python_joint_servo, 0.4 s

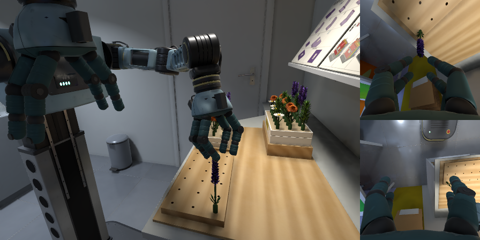R joints 138 55 -124 107 -63 90 135, 439 -252 346, 0 0 -100, 0 100 0, 112, tips 19 -66 131, 19 66 131, -19 66 131, -19 -66 131. L joints 82 1 -77 57 72 -79 -76, 598 -56 213, 23 -19 -95, 64 77 0, 28, tips 19 22 131, 19 -22 131, -19 -22 131, -19 22 131. Torso joints 727. Base. Camera 685 -422 413, -41 85 -32, 91 42 -6
right.servo_j([2.408, 0.955, -2.161, 1.875, -1.108, 1.567, 2.350])
right.gripper.move(0.112)
right.move_thumb(0.019, -0.066, 0.131)
right.move_index(0.019, 0.066, 0.131)
right.move_middle(-0.019, 0.066, 0.131)
right.move_ring(-0.019, -0.066, 0.131)
left.servo_j([1.426, 0.022, -1.351, 0.987, 1.251, -1.374, -1.319])
left.gripper.move(0.028)
left.move_thumb(0.019, 0.022, 0.131)
left.move_index(0.019, -0.022, 0.131)
left.move_middle(-0.019, -0.022, 0.131)
left.move_ring(-0.019, 0.022, 0.131)
torso.move(0.727)
base.move(0.000, 0.000, 0.000)

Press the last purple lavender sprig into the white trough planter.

left.servo_j([1.375, 0.016, -1.371, 0.969, 1.221, -1.324, -1.326])
left.gripper.move(0.018)
left.move_thumb(0.019, 0.017, 0.130)
left.move_index(0.019, -0.014, 0.129)
left.move_middle(-0.019, -0.014, 0.129)
left.move_ring(-0.019, 0.015, 0.129)
